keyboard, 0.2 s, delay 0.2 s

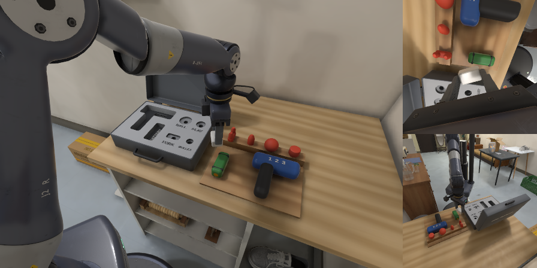R 37 401 439, -1 100 -1, 5 -1 -100, 49. Camera 517, -2 67 74, 100 3 0

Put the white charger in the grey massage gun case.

> a24 w22 q8 x10
